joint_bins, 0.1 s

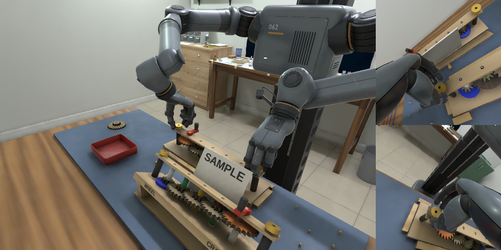R joints 81 50 -87 87 125 -93 -123, 502 -157 912, 0 0 -100, -99 16 0, 30, tips 17 23 124, 26 71 124, 6 70 124, -13 42 58. L joints 67 74 -94 133 28 -66 100, 504 153 912, 0 0 -100, -100 -9 0, 30, tips 17 -22 123, 25 -69 124, 6 -69 124, -13 -42 58. Torso joints 672. Camera 958 362 1260, -62 -64 -45, -73 68 3

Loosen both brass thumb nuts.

125 141 129 138 133 150 156 90 128 128 128 128 128 128 128 128 128 128 128 130 133 136 123 124 138 163 85 88 128 128 128 128 128 128 128 128 128 128 128 130 128
